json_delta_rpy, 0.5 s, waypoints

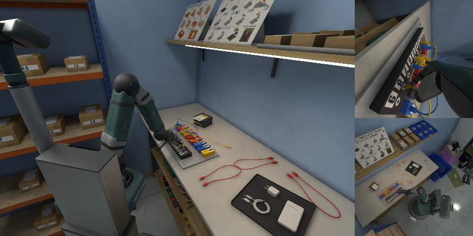R 473 -204 67, 20 -66 -73, 94 35 -5, 0, tips 15 37 123, 16 58 125, 7 45 63. Base. Camera -438 -438 742, 86 25 -45, 26 -96 -3

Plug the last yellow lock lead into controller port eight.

{"arm": {"position": {"x": -1.7, "y": -2.0, "z": -11.5}, "rotation": {"roll": 0.6, "pitch": 0.3, "yaw": -0.5}, "thumb": {"thumb_x": 4.8, "thumb_y": 24.4, "thumb_z": -10.9}, "index": {"index_x": 5.0, "index_y": -25.9, "index_z": -12.0}, "middle": {"middle_x": 0.0, "middle_y": 0.1, "middle_z": 0.0}}}
